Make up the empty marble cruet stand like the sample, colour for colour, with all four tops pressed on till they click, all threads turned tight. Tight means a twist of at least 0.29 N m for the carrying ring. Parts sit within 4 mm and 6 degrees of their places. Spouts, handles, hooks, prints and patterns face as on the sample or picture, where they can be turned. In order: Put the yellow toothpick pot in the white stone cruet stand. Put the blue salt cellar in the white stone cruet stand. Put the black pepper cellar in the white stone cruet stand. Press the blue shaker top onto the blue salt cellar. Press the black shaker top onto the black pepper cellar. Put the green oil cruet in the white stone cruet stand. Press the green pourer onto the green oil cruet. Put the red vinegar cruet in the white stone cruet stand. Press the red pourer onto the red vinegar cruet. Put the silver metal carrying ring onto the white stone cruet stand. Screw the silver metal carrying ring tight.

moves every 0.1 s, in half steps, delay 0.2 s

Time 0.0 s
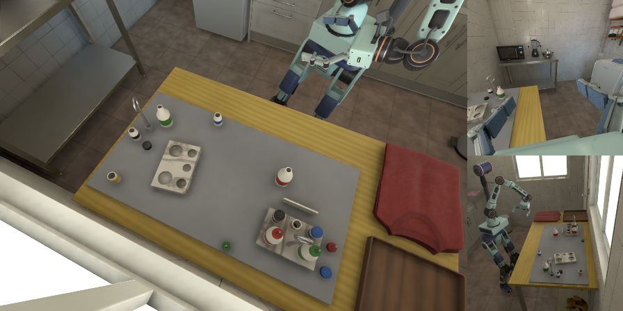C564 R562607405419524554550477584138e636536432

hold
B504499500
B514498500
B527496500
B540494500
B551493499
B558492499
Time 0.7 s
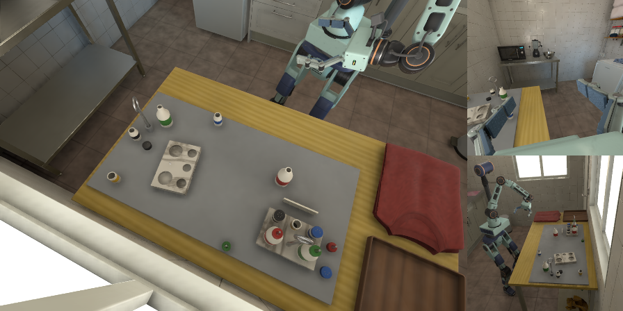C564 R556607400419523554549477584138e632536429

B561491500
B560491500
B558492500
B552493499
B542494499
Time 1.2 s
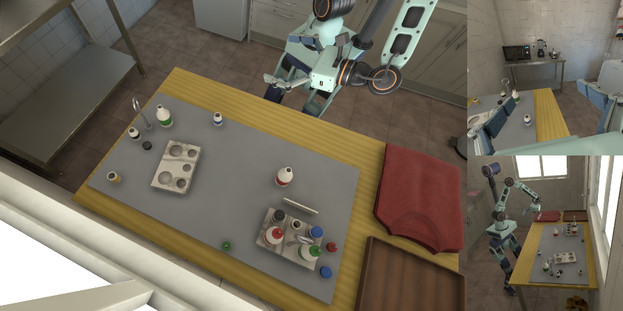C564 R529607381419524554550477584138e607536410

B530495500
B517497500
hold
hold
hold
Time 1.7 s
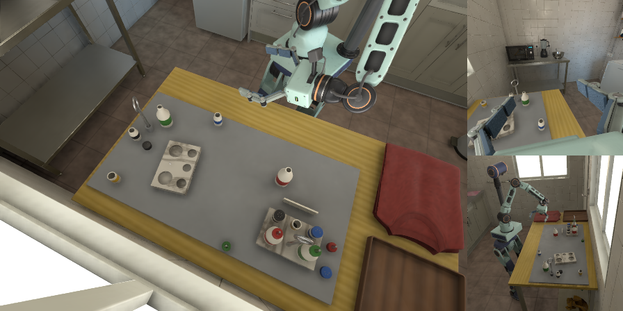C564 R514608370420524555550477583138e590536398

hold
hold
hold
R493502498499498498500
R485506494497496500500
R469514488496492498500
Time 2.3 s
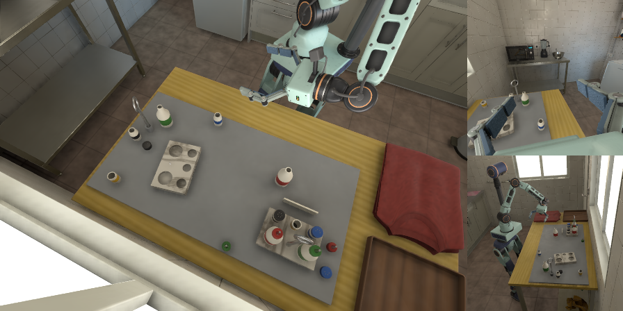C564 R515607371420524554550477584138e590536398

R456520481494488495460
R439526475490484493460
R426532470487480492460
R414538464486476491460
R409542461484474489460
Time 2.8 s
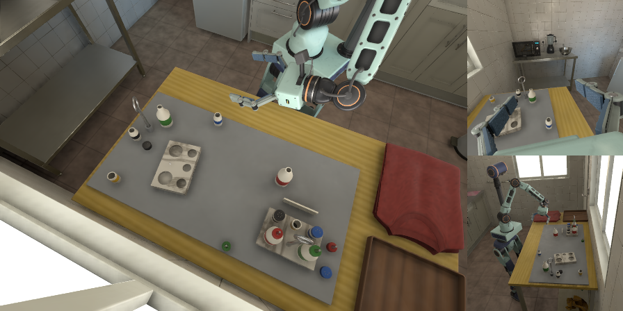C564 R505612367416529546542480589128e587536398

R406544460483474490460
R406544460483472490464
R406544460483472490500e472506486
R409542461484474489500
R409544461487472490500
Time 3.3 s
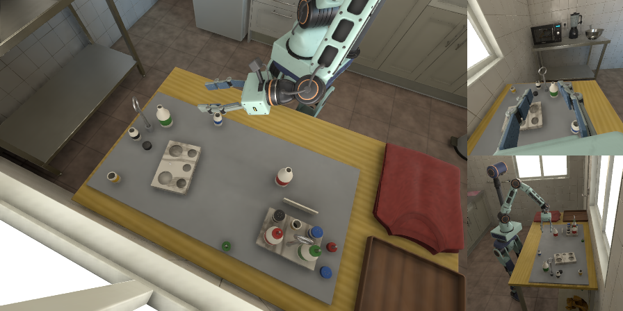C564 R480623357411540522520490598057e578536395

R407544459490470490500
R409546461496468488500
R407546459500468487500
R407546459500468487500
R409548461502468486500
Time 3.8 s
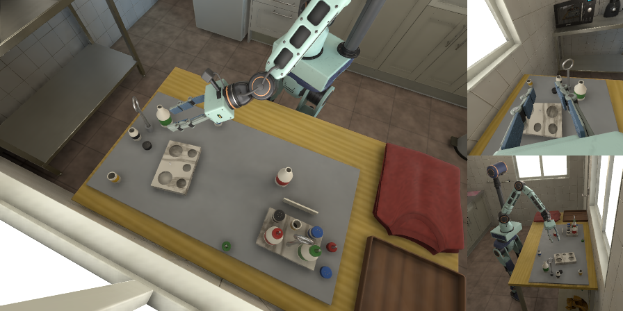C564 R455634346413550496495499600050e568541388

R410550462503468488500
R411552461503468488500
R412550458502466486500
R412548458500466487500
R410546459500468490500
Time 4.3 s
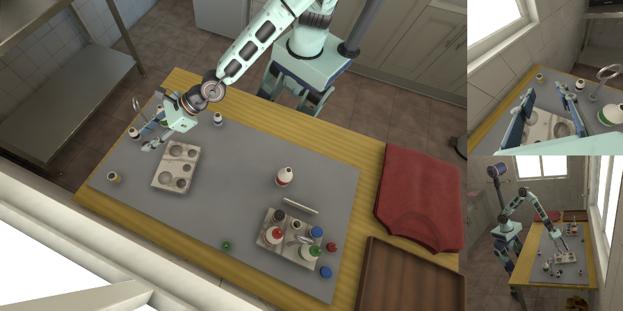C564 R431648336424560475467497594050e544550385

R411548461500470490500
R424548464500478493500
R433546470499488496500
R452540476
R467532482
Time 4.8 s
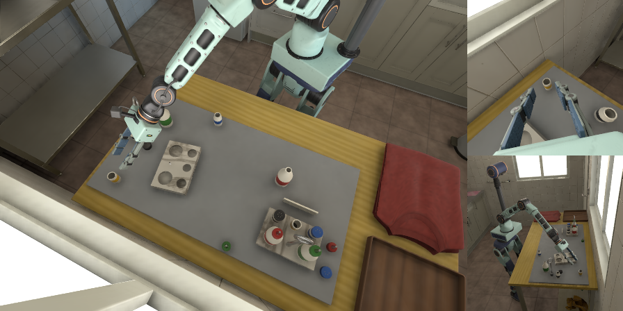C564 R408661326439568459444499583050e513566394

R482522489
R491514494
hold
hold
hold
